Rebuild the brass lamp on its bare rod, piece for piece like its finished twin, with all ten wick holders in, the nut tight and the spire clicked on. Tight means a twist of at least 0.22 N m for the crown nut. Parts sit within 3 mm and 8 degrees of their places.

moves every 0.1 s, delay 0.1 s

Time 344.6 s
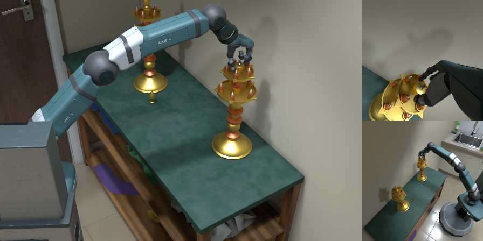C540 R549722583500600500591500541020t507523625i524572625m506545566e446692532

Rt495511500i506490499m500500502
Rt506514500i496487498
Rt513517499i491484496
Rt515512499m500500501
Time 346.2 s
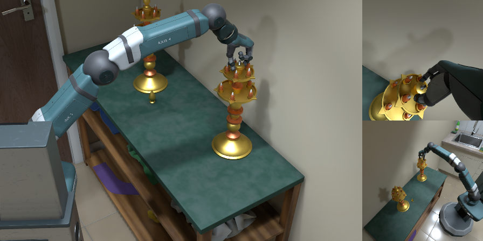C540 R549722583500600500591500541018t511524624i518569625m506544570e446692532

Rt491501500i509500500
Rt486505500i514495500
Rt485509500i514492500
Rt492510500i508491500
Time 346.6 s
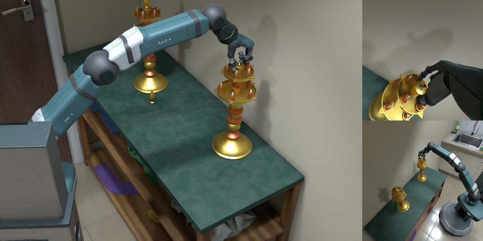C540 R549722583500600500591500541017t502525624i529570625m506544570e446692532

Rt502512500i499489499
Rt511516499i492485497
Rt514516498i491484495
Rt515511499i493489496
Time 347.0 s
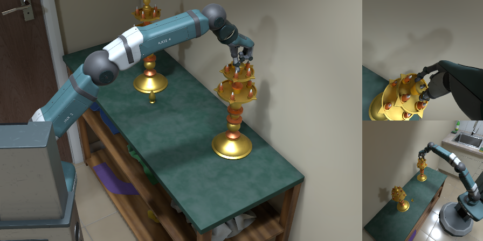C540 R549722583500600500591500541004t498533625i531561625m506544570e446692532

hold
Ri493489496
Rt515511499i493489496
Rt516511498
Ri493489496
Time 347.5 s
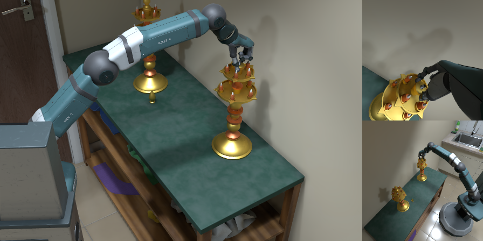C540 R549722583500600500591500541005t499532624i530561625m506544570e446692532

Rt517512498i493490495
hold
Rt518513498
Rt512511498i497492497
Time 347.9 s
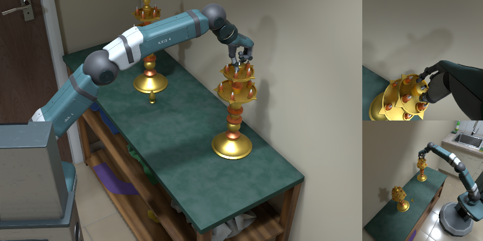C540 R549723583500600500591500542007t498531623i526563624m506544570e446692532

Rt508501501i500501500
Rt505494502i502508501
Rt506494502i501508501
Rt508494501i497507501
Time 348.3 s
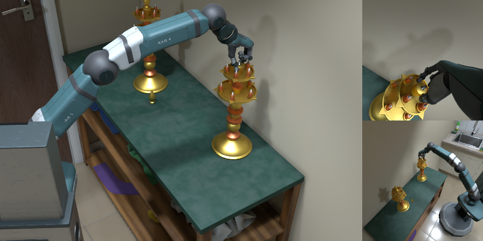C540 R549722583500600500591500542011t499528624i526565625m506544570e446692532

Rt510496500i493505500
Rt511497500i490503500
Rt499500500i501500500
Rt499500500i500499500m500500502
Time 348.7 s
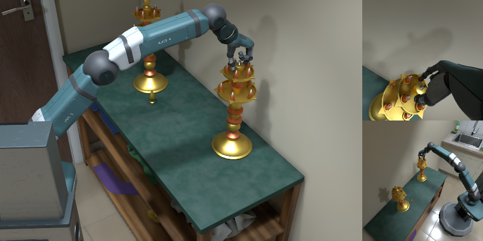C540 R549722583500600500591500541021t511523625i520573625m506544570e446692532

Rt503499500i497499500m500499504
Rt506498500i495500500
hold
Rt502507500i498496500
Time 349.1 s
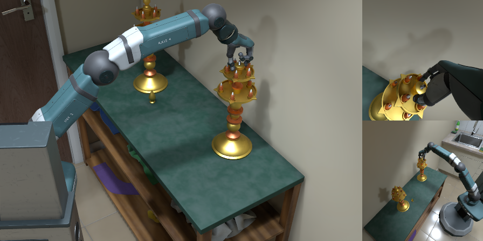C540 R549722583500600500591500541021t513522625i517573625m506544573e446692532

Rt500507500
Ri499496500
Rt500504499
Rt501509497i501492498m500500499
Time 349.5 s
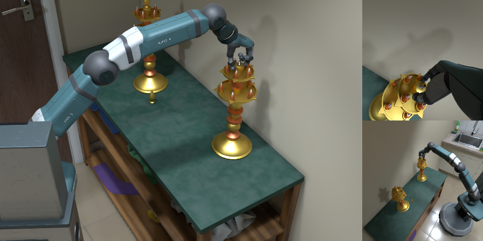C540 R549722583500600500591500541016t515525625i516570625m506543573e446692532

Rt502515496i502486497m500500497
Rt502518495i502484496
Rm500500497
Rt501516496i501487496m500500497
Rt500511498i500492498m500500497
Rt500508499i500494499m500500497
Rm500500497
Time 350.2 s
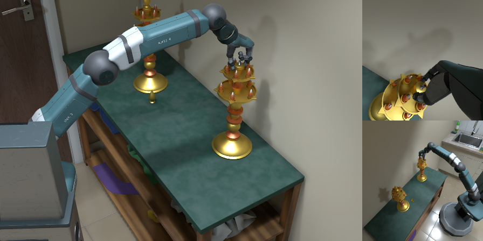C540 R549722583500600500591500541016t515525625i516569625m507544568e446692532

Rt501509498m500500497
Rm500500497
hold
hold
Rm500501499
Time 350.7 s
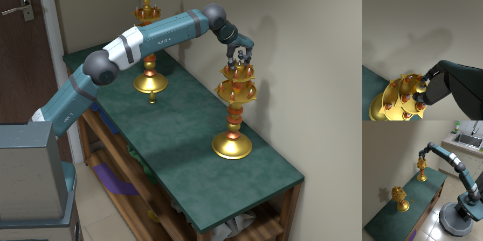C540 R549722583500600500591500541016t515525625i515570626m507544564e446692532

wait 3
Rt501512497i501489497m500500501
Rt500498500i500502500m500500502
Rt499495500i501505500m500500503
Rt493497500i507504500m500500503
Rt486501500i513499500
Rt482507500i517493500m500500502
